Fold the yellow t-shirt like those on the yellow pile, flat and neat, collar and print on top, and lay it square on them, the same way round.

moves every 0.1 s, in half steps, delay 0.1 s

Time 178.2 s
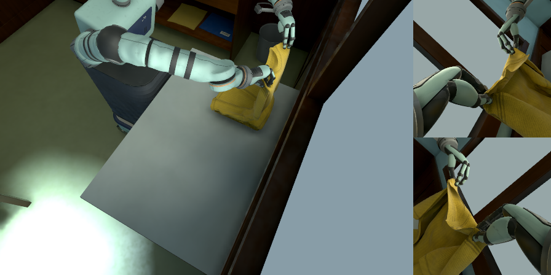C565 R550649372543589513585455529000t512532605i518544606m504545607e442608371 L574649415514581443481559578000t513468606i519456606m503457607e520619515

R497490508503520494500 L497490506500488500500
R497490508501518494500 L497488506500490500500
R497490506502516496500 L499490506500492500500
R499492506502512496500 L496490504500494498500
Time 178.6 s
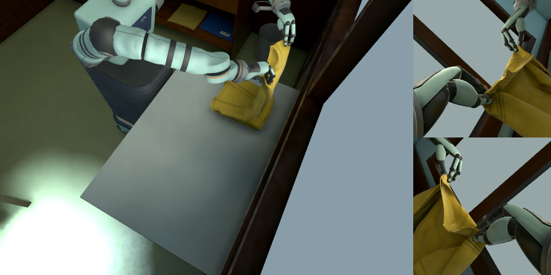C565 R551648374548587508586451515000t511532605i518544606m504545607e439604373 L574648416518581444475559577000t513468606i519456606m503457607e518616517

R498494504502508498500 L496492504500494498500
L498496502
R496496500500502500500
hold
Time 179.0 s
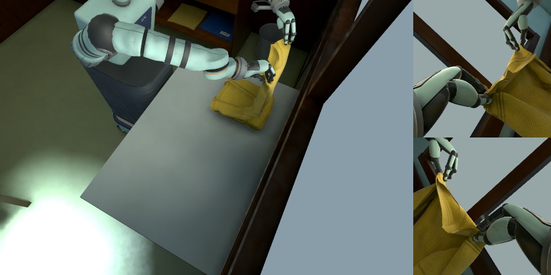C565 R551647374549587506586450510000t511533605i518544606m504545607e438603374 L574647416520580444473559576000t513468606i519457606m503457607e517615518

hold
hold
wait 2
L496494502
hold
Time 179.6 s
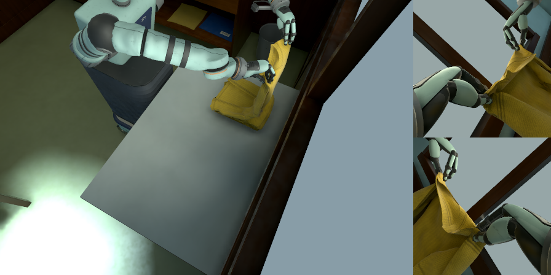C565 R551647374549587506586450510000t511533605i518544606m504545607e438602374 L574647416520580444473559576000t513468606i519457606m503457607e517615518

hold
hold
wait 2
R500498498 L502498498
R506498495 L505498493
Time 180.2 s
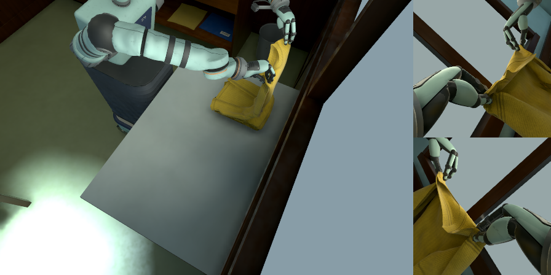C565 R551647374549587506586450510000t511533605i518544606m504545607e438602374 L574647417520580444473559576000t513468606i519456606m503457607e517614518

R511500491500498498500 L509500491502502502500
R515502486 L513502489
R516504482500496500500 L516506484500502500500
R516506482500496500500 L518508482
